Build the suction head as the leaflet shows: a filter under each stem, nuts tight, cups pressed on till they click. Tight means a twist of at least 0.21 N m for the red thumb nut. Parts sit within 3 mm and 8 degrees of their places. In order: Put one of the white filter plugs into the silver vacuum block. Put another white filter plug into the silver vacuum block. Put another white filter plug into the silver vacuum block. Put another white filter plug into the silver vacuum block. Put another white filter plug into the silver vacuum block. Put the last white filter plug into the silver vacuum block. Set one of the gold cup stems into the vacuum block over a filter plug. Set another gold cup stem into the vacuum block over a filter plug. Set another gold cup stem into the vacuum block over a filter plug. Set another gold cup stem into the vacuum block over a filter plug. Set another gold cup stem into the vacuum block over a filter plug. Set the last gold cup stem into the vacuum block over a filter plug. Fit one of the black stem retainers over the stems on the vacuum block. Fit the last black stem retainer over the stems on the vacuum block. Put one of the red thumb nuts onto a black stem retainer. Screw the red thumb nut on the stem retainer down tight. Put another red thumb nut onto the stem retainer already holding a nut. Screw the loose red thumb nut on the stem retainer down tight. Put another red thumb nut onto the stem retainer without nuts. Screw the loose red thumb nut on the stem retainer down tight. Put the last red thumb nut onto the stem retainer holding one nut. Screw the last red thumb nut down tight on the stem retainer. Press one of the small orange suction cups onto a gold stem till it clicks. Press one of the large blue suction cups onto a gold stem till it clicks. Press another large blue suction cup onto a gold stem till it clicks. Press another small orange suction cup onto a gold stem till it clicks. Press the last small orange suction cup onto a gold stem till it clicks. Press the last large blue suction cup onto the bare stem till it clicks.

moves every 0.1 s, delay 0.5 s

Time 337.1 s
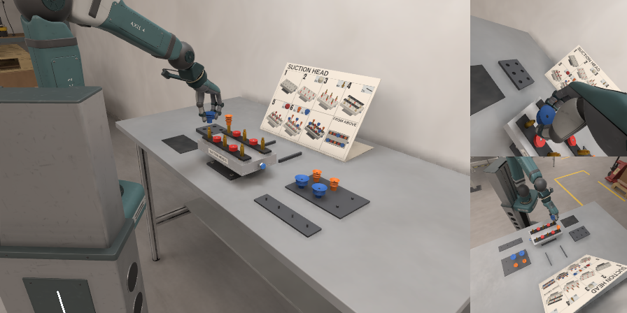C525 R478589512500600500565500576027t515525624i524567625m507567625e409499427

R500501500
R501503501
R501504501
R500504500
R500503500
R500503500
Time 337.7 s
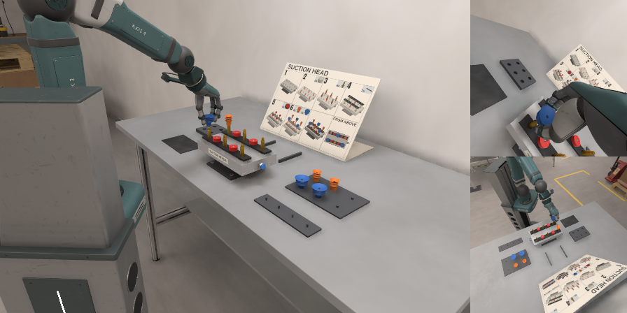C525 R478590513500600500565500576027t515524624i524566625m507566625e410499428

hold
hold
hold
R500502500
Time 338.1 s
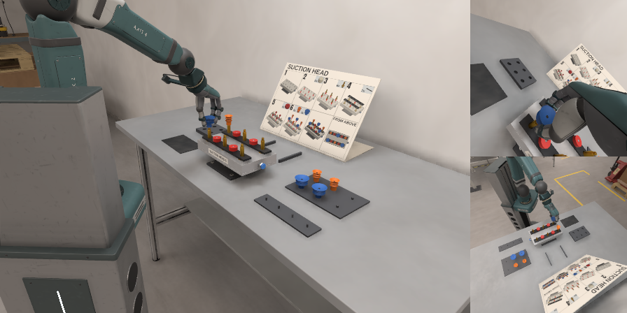C525 R478591513500600500565500576027t515524624i524566625m507566625e410499428

R500504500
R500505500
R500505500
hold
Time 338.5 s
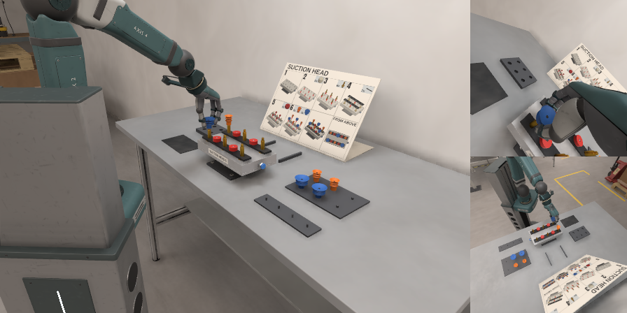C525 R478592513500600500565500576027t515524624i524566625m507566625e411499429

hold
R500501500
R500500500
R500499500
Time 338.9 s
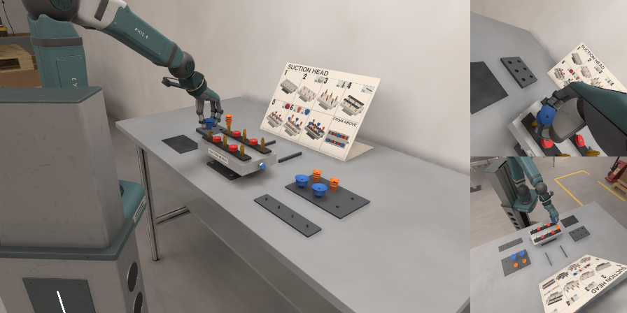C525 R478593513500600500565499576027t515525624i524566625m507566625e411499429

R500498500
hold
R500499500500500500500
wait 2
Rt501509498i499496499m500495498
Rt500501500i500499500m500499500
Rt500498500i500502500m500502500
Rt500496500i500504500m500504500
Rt500490500i500511500m500512500
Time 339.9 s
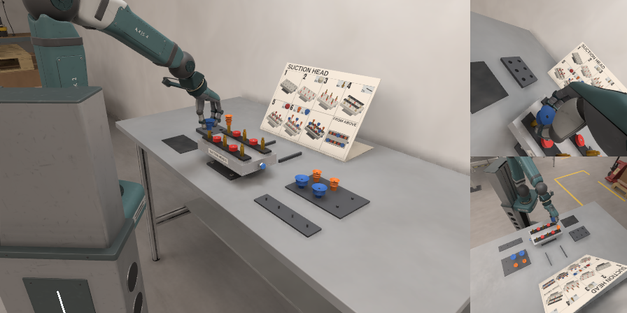C525 R478593513500600500565500576029t515523625i524567625m507567625e411499429

Rt500489500i500513500m500513500
Rt500493500i500509500m500509500
Rt500498500
hold
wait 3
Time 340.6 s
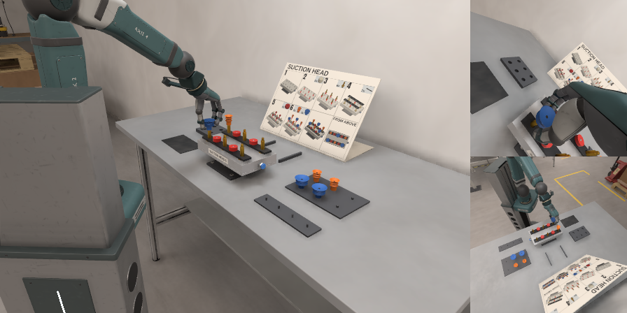C525 R478593513500600500565500576051t515513625i524579625m507580625e411499429

R500491500
R500483500
R499478500
R501478499
R510478493500503500500
R520480484500507500500
R531488476500511500500
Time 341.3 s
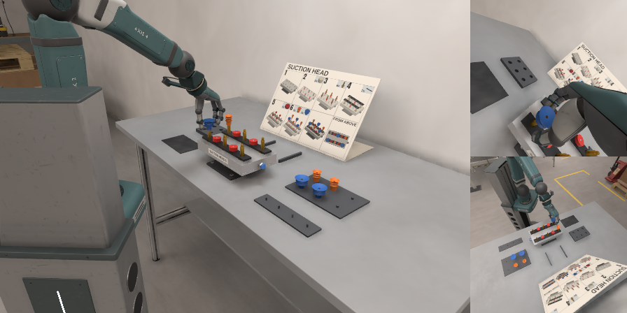C525 R478591513500600500565500576053t515513625i524581625m507581625e410499428

R539498470500513500500
R543505467499513500500
R543509465499513500500
R543511465500513499500
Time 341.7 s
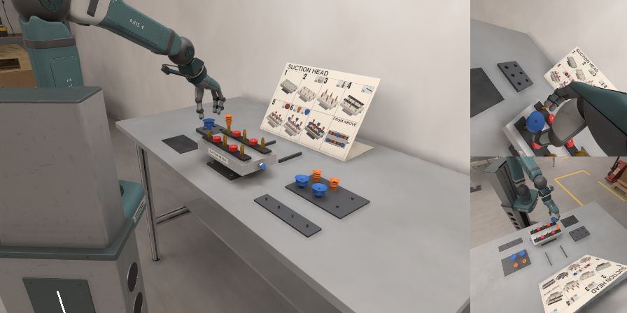C525 R481581511500600500568500574053t515513625i524581625m507581625e407499425

R544512465500513499500
R543512464499512500500
R543513464499512500500
R543513464500511499500
